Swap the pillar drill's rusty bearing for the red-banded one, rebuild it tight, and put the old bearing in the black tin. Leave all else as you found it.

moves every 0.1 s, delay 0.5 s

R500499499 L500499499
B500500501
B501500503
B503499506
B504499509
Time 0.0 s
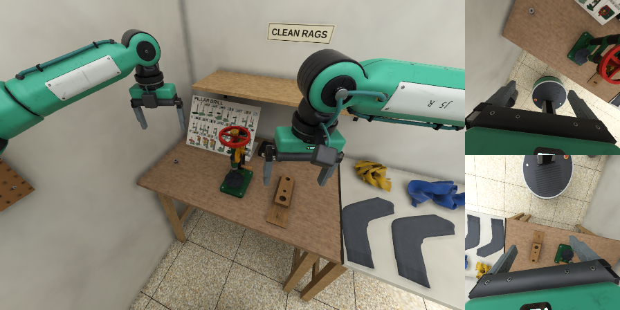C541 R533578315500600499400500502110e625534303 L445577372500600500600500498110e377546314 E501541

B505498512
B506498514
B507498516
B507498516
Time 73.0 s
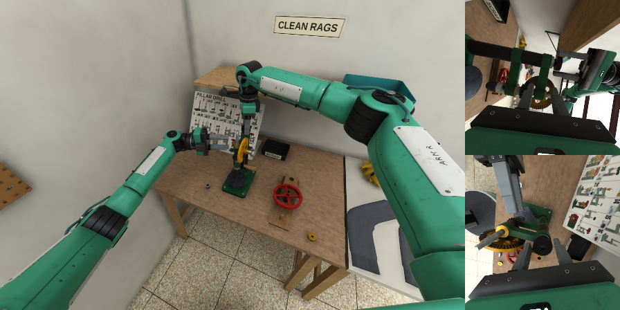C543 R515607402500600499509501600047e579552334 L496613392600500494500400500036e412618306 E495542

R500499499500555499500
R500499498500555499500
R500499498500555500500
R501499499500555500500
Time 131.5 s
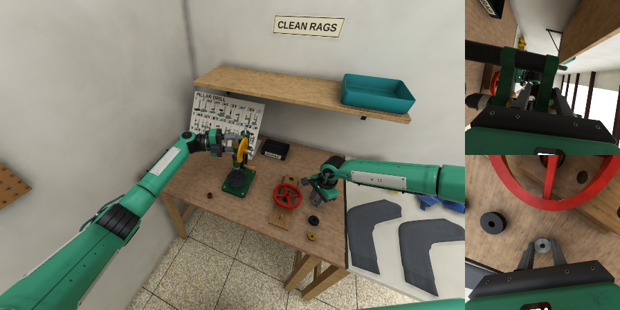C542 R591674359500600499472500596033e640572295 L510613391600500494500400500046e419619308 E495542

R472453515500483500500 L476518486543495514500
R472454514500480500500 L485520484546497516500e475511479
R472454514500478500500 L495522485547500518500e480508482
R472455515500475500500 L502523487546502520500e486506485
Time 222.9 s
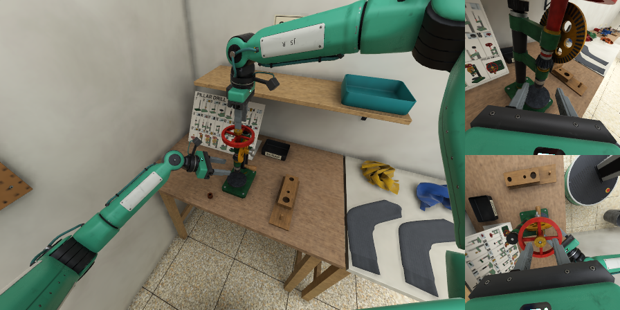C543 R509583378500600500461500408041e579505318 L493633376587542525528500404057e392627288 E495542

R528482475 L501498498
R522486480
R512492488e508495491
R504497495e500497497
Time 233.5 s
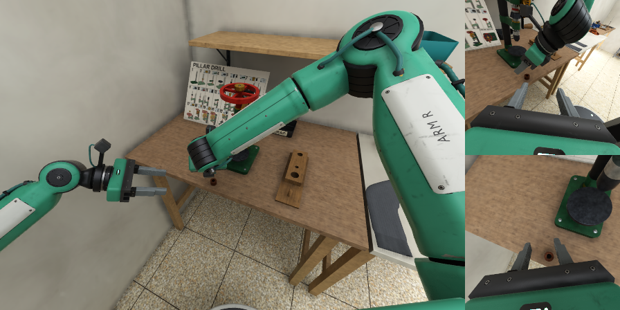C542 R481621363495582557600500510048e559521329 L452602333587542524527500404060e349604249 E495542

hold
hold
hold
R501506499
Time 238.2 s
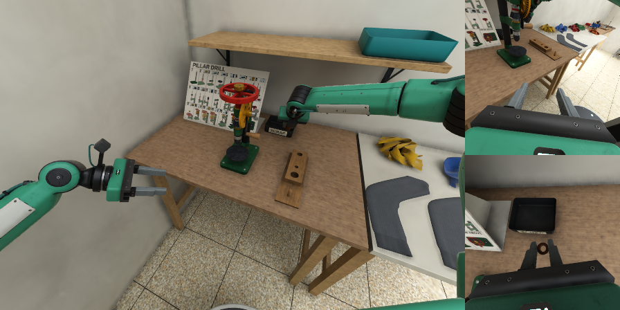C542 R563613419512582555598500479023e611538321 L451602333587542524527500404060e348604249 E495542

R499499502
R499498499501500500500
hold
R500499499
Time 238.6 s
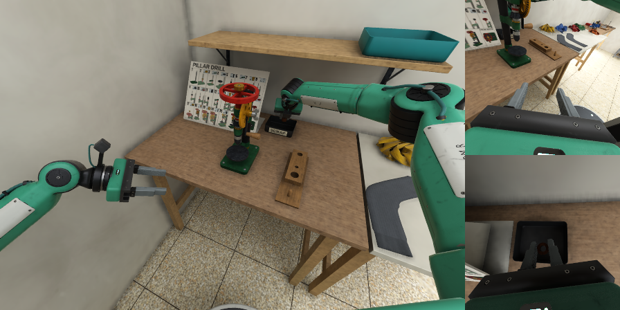C542 R565616443514583554597500476023e596547330 L452602333587542524527500404060e348604249 E495542

hold
hold
hold
hold
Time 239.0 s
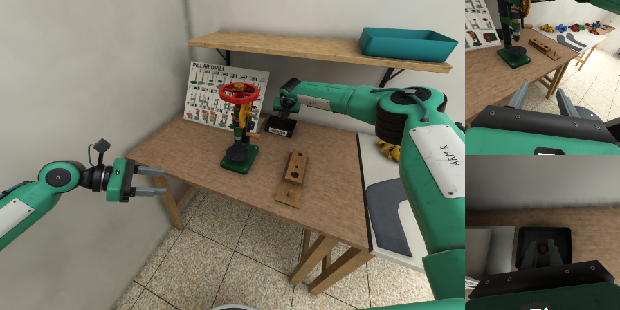C542 R564616446514582555597500475023e592549331 L452602333587542524527500404060e348604249 E495542

hold
R500499499
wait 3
R500504503
R500510506
R501519506
R501524504
R500524502
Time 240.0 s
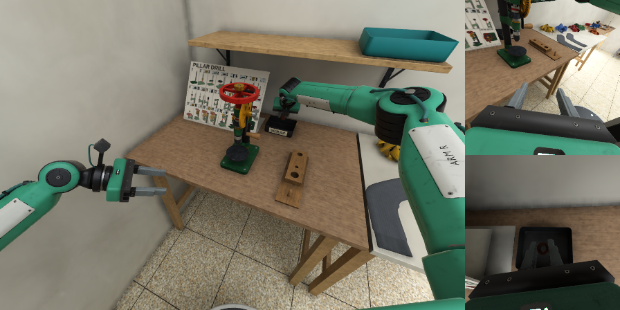C542 R564616446514582555597500475023e592549331 L452602333587542524527500404060e348604249 E495542

R501520500
R501516498
R501511498
R500505498
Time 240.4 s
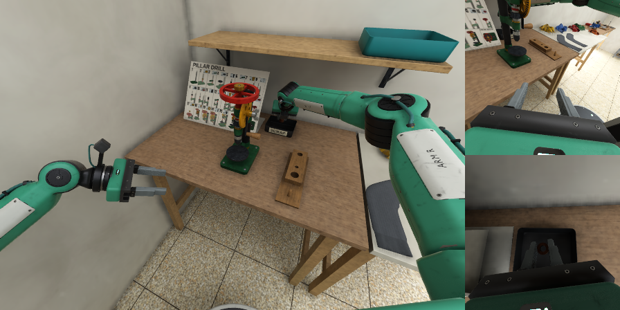C542 R564622449514582555597500475023e589553333 L452602333587542524527500404060e348604249 E495542

hold
hold
R500501499500500500512
hold
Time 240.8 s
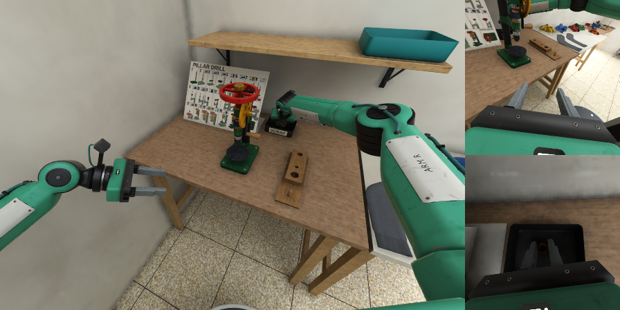C542 R564631449514582555597500475023e587559334 L452602333587542524527500404060e348604249 E495542

hold
hold
R501497498
R501490497
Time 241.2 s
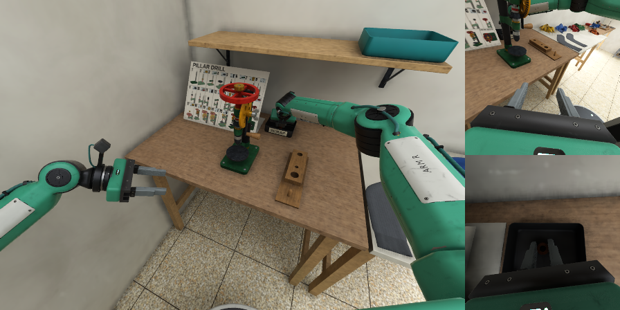C542 R564631449514582556597500475023e587560334 L452602333587542524527500404060e348604249 E495542

R500483496e500490501
R499475495e501483500
R500471494e504483499
R502475489
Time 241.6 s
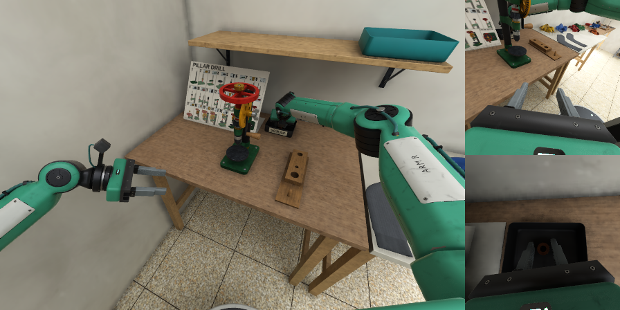C542 R564632449514582556597500475035e586560334 L452602333587542524527500404060e348604249 E495542

R503480482
R505478472
R506476462
R508476456
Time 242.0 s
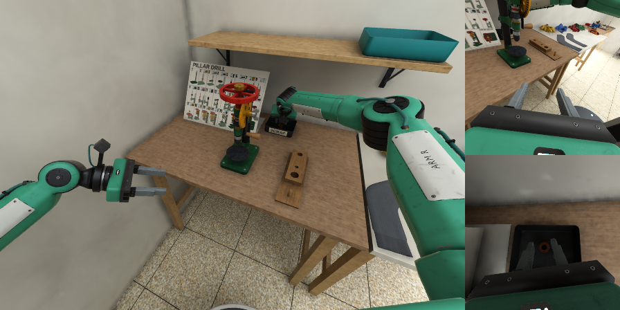C542 R564624448514582556597500475035e588555333 L452602333587542524527500404060e348604249 E495542

R509478454499500500521
R509481453
R509483452499500500513e531483475
R510487450e530486474
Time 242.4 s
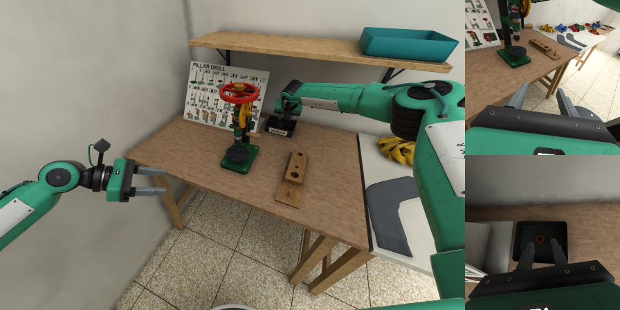C542 R565614439514582556597500475035e597545329 L452602333587542524527500404060e348604249 E495542

R510490449500500500500e531493473
R511494449e534507473
R511497450e532511474
R511499451e528508474
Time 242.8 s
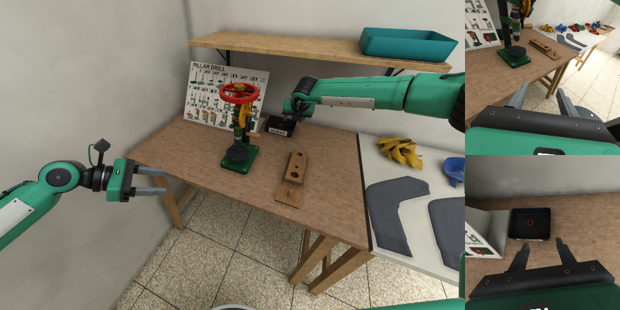C542 R568606419514582556597500475060e613535318 L451602333587542524527500404060e348604249 E495542

R510500454e523504475
R508501464
R505500476
R503500488
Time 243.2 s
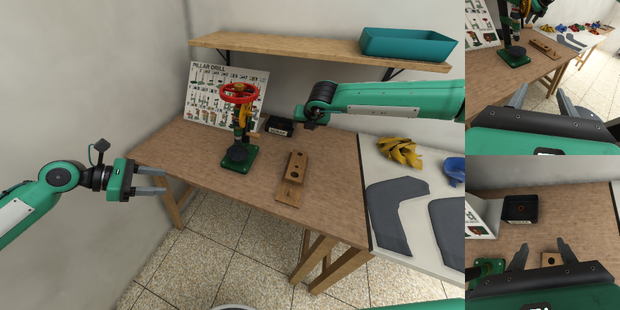C542 R572602397514582556597500475060e628532306 L451601333587542524527500404060e348604250 E495542

hold
hold
hold
hold
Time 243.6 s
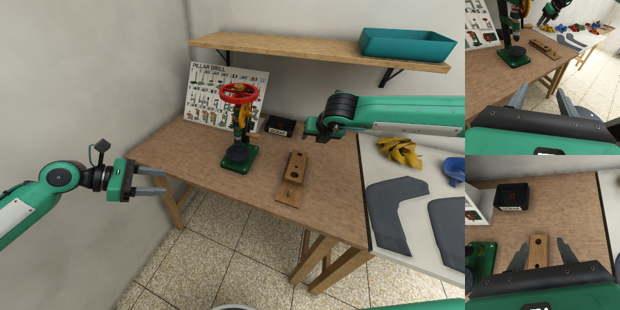C542 R575602380514582556597500475060e639535294 L451602333587542524527500404060e348604250 E495542

hold
hold
hold
hold
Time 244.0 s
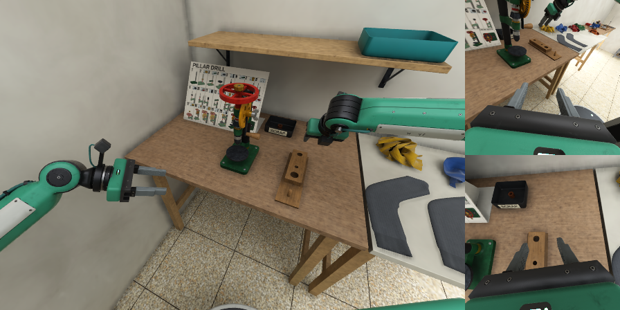C542 R576602378514582555597500475060e640535292 L451602333587542524527500404060e348604250 E495542

hold
hold
hold
hold
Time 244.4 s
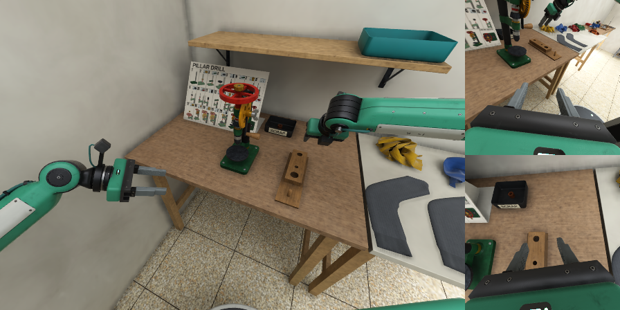C542 R576602378514582555597500475060e640535292 L451602333587542524527500404060e348604250 E495542

hold
hold
hold
hold
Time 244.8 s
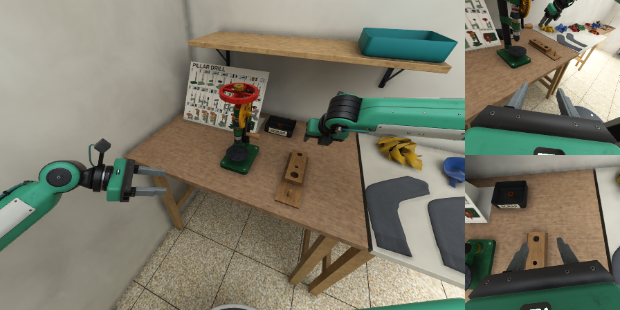C542 R576602378514582555597500475060e640535292 L451602333587542524527500404060e348604250 E495542

done
